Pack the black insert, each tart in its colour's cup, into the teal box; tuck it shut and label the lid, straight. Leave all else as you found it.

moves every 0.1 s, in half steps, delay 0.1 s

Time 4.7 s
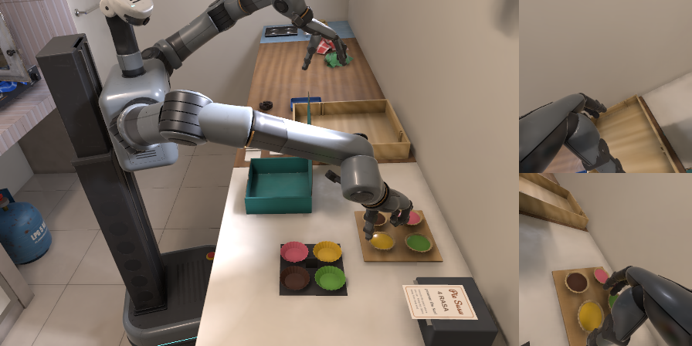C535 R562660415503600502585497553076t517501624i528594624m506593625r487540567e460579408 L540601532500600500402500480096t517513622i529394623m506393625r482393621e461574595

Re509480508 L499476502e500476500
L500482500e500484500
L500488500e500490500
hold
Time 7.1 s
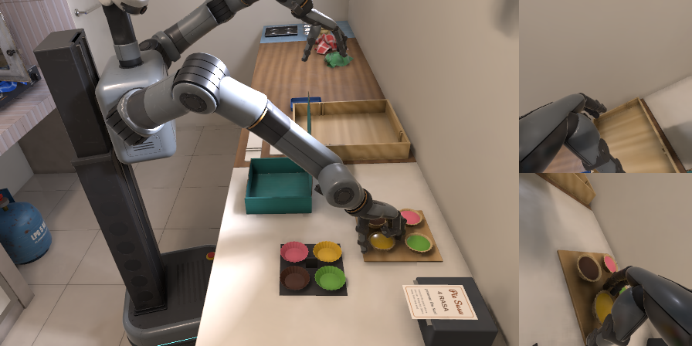C535 R561673416514597480589497545076t517501624i528594624m506593625r487540567e467568420 L540595532500600500402500480096t517513622i529394623m506393625r482393621e461569595

hold
hold
hold
Rt500506500i499493500m500495500
Rt500511500i499488500m500489500
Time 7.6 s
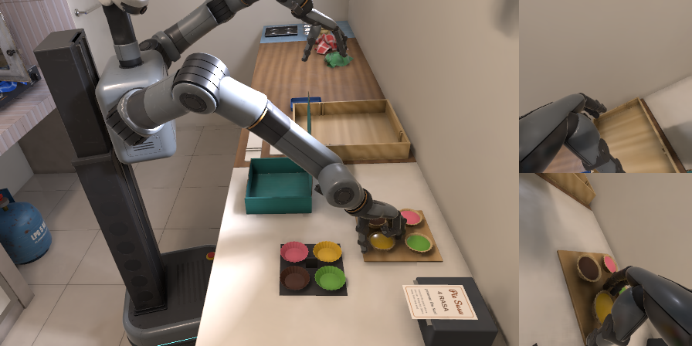C535 R561672416514597480589497545076t517501624i528593624m506593625r487540567e467568420 L540595532500600500402500480096t517513622i529394623m506393625r482393621e461569595

Rt500512500i499487500m500488500
Rt500511500i499493500m500488500
Rt500503500i500495500m500495500
Rt500498500i500499500m500499500
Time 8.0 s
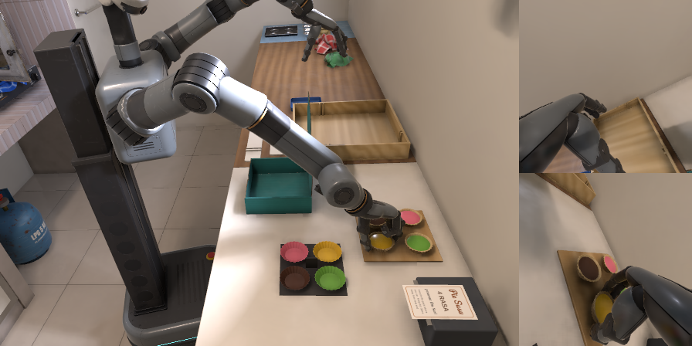C535 R561672416514597480589497545052t517512624i527581624m506581625r487540567e467568420 L540595532500600500402500480096t517513622i529394623m506393625r482393621e461569595

Rt500502500i500498500m500499499r500500499
Rt500504500r500500497
R500492500t500506500i500497500m500497499
R500480500m500496500r500500497
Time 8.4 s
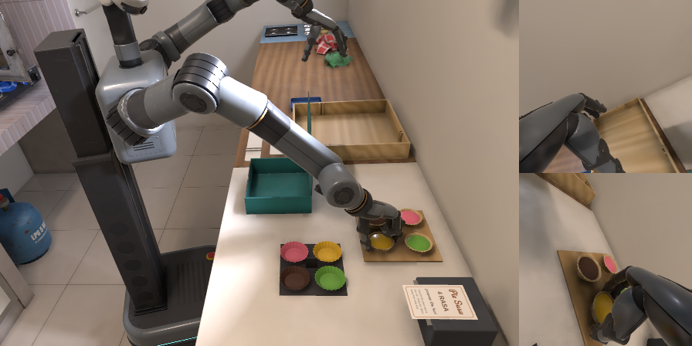C535 R561672416514597480589497545051t517512624i526579625m506581624r487540565e467568420 L540595532500600500402500480096t517513622i529394623m506393625r482393621e461569595

R498462499m500495500r500500497e481482489
R496444499i500498500r500500497e467476480
R481442497500498500500t500505500i500498500e456472473
R456456494500494500500r500501498e444472465
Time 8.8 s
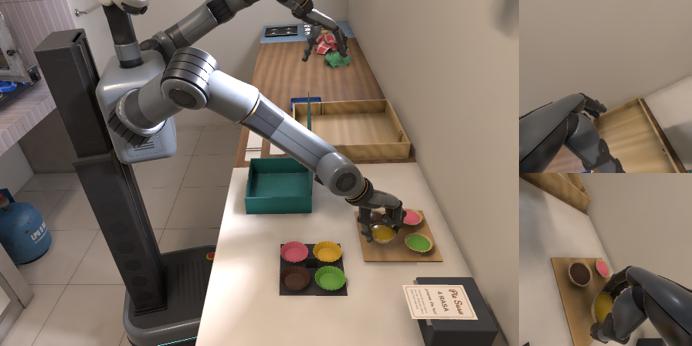C535 R560663416514597480589497545049t517513624i526577625m506580625r487540561e463565418 L540595532500600500402500480096t517513622i529394623m506393625r482393621e461569595

R430474489500490500500e433474460
R411490486500486500500e424478458 L498500499
R405498487500486500500
R409502489501486503500
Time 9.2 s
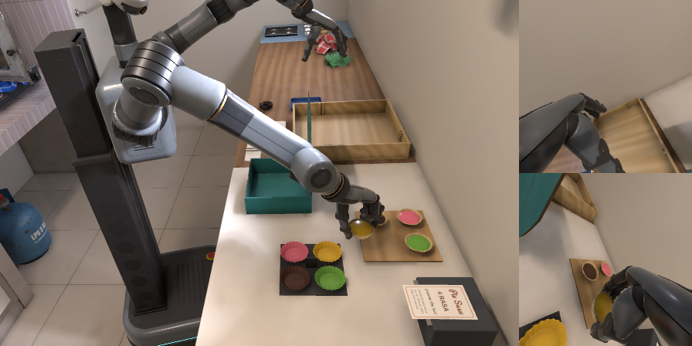C535 R545658413516597481585496552048t517514624i526577625m506579625r487541560e449559410 L540595532500600500402500480096t517513622i529394623m506393625r482393621e461569595

R415502491501488503500
R436502495501490503500t500505499i500498500m500495499
R457502495501494503500
R478502497
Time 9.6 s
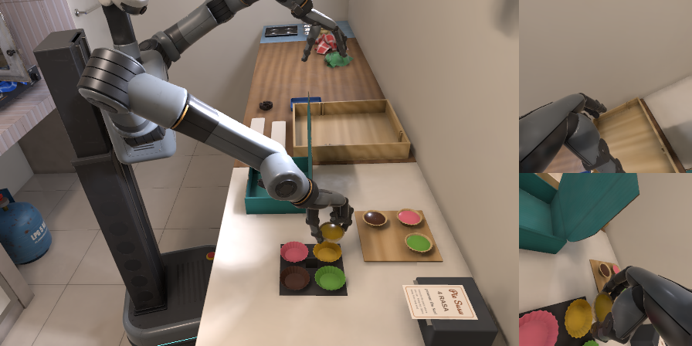C535 R529658412518597483581496559047t517514624i526576625m506579625r487541560e433558403 L540595532500600500402500480096t517513622i529394623m506393625r482393621e461569595

R492500497499498502500
hold
hold
hold
R500500500
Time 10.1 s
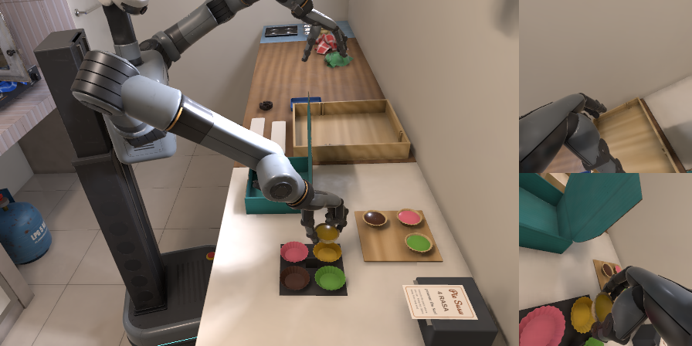C535 R527659412517597482580497560046t517514623i526576625m506578624r487541560e431558402 L540595532500600500402500480096t517513622i529394623m506393625r482393621e461569595

R502510501
R503532502
R503550502t499505500i500498500
R502552501
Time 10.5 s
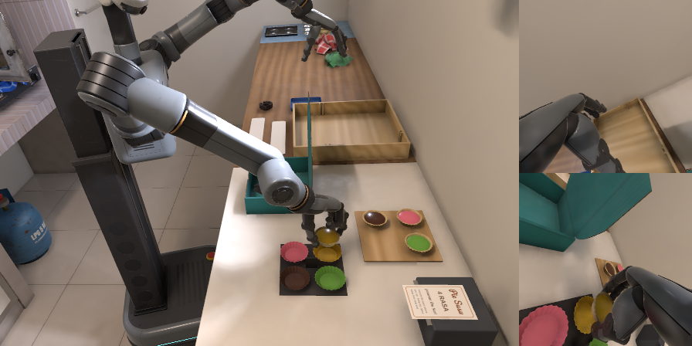C535 R528663412517597483580497560045t517515623i526576625m506578624r487541560e433559402 L540595532500600500402500480096t517513622i529394623m506393625r482393621e461569595

R500542500
R499532502
R499520502t500504500m500497500
R500508500t500503500i500499500r500500501
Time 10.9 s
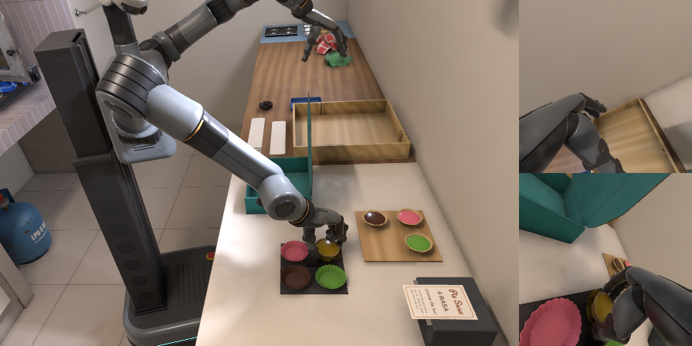C535 R528672412517597482580497560045t516515624i526575625m506578624r487541560e440561403 L540595532500600500402500480096t517513622i529394623m506393625r482393621e461569595

Rt501503500i500501500m500498500
R500504500t501502500r500500502
Rr500500502
Rr500500502
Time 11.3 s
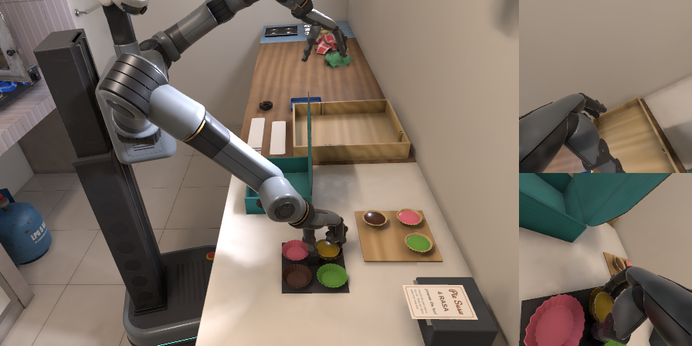C535 R528673412517597482580497560045t516515624i526575625m506577625r487541561e441561403 L540595532500600500402500480096t517513622i529394623m506393625r482393621e461569595

Rt501501500m500499500r500500502
Rt500501500r500500501
Rt499500500m500501500r500500499
Rt500499500i500501500
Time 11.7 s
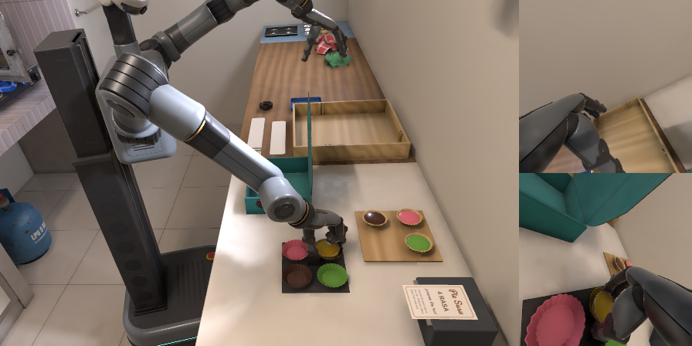C535 R528673412517597482580497560045t517515624i526575625m506577625r487541563e442561403 L540595532500600500402500480096t517513622i529394623m506393625r482393621e461569595

Rt500498500i500502500m500502500
Rt500497500i500503500m500502500
Rt500496500i500505500m500504500
Rt500494500i501510500m500506500r500500502
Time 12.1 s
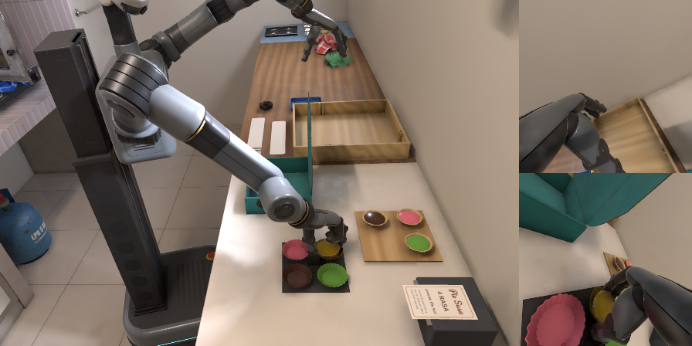C535 R528673412517597482580497560049t517513624i526577625m506580625r487541562e441561403 L540595532500600500402500480096t517513622i529394623m506393625r482393621e461569595

Rt500494500i501511500r500499503
Rt500494500i501510500r500499504
Ri501507500
R500486500m500499500r500500502
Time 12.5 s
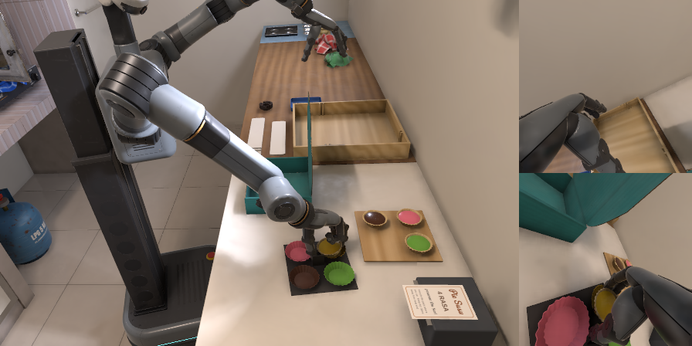C535 R528673412517597482580497560060t517509624i527584625m506586625r487540565e441561403 L540595532500600500402500480096t517513622i529394623m506393625r482393621e461569595

R500462500t499497499
R506444502t499500500i500500499m500500499
R511436505t500504500i500498500m500498499
R534450514502496504500t500503500m500499500e488516482
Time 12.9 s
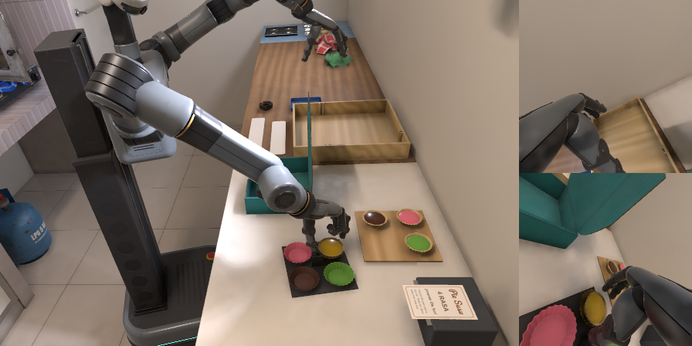C535 R529664412517597483580497560064t517506623i527588624m506585624r487540566e436560402 L540595532500600500402500480096t517513622i529394623m506393625r482393621e461569595

R566476528507490507500i500498500e521560461
R585498535509486508500t500505500i500496500m500498500r500500498
R585502528507488507500t500501500i500499500m500499500r500500501
R581498523507492504500t500499500i500499500m500501500r500500501e540672455
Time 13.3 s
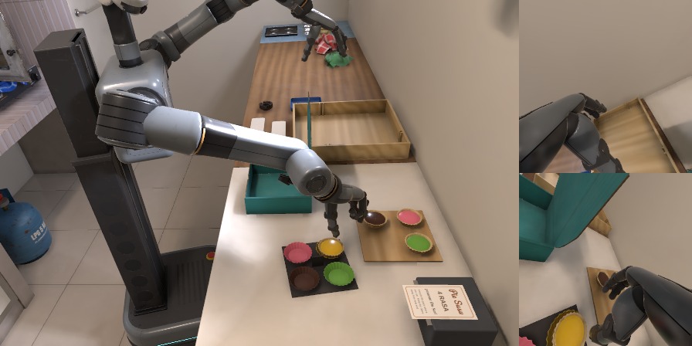C535 R543659419513598488575498566057t517510624i527585625m506583624r487540566e438572394 L540595532500600500402500480096t517513622i529394623m506393625r482393621e461569595

R586498529508492506500t500498500r500500501
R595500542508488506500
R598504544507486507500
R599504543507486507500
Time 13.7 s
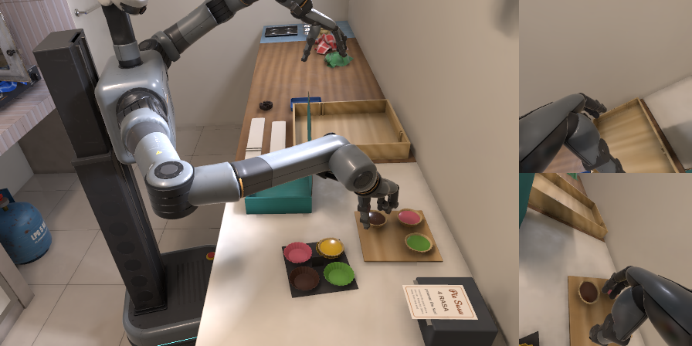C535 R561659425509600495571497571059t517509624i527585625m506584625r487540567e451607391 L540595532500600500402500480096t517513622i529394623m506393625r482393621e461569595

R597502539507486507500
R589500536508488506500
R565498529505492503500
R539498517502494501500
